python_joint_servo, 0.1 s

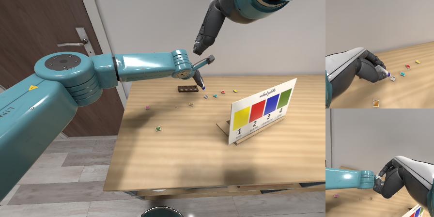R joints 131 33 -73 121 -111 97 -76, 519 -64 1105, 32 30 -90, 94 -23 25, 1, tips 18 35 107, 18 57 108, 6 45 63. L joints 111 0 -98 66 62 -44 103, 678 -154 900, 6 -63 -77, -99 -10 1, 6, tips 14 -34 125, 24 -55 126, 6 -55 125. Torso joints 151. Base. Head 3 47. Camera 221 4 1201, 68 3 -73, 5 -100 0
right.servo_j([2.292, 0.568, -1.268, 2.110, -1.942, 1.691, -1.329])
right.gripper.move(0.001)
right.move_thumb(0.018, 0.035, 0.107)
right.move_index(0.018, 0.057, 0.108)
right.move_middle(0.006, 0.045, 0.063)
left.servo_j([1.941, -0.006, -1.718, 1.155, 1.077, -0.760, 1.796])
left.gripper.move(0.006)
left.move_thumb(0.014, -0.034, 0.125)
left.move_index(0.024, -0.055, 0.126)
left.move_middle(0.006, -0.055, 0.125)
torso.move(0.151)
base.move(0.000, 0.000, 0.000)
head.move(0.051, 0.820)

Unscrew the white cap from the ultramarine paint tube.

right.gripper.move(0.000)
right.move_thumb(0.019, 0.050, 0.099)
right.move_index(0.022, 0.041, 0.096)
left.servo_j([1.876, -0.050, -1.701, 1.106, 0.964, -0.734, 1.794])
left.gripper.move(0.000)
left.move_thumb(0.015, -0.038, 0.124)
left.move_index(0.024, -0.053, 0.125)
left.move_middle(0.006, -0.054, 0.125)
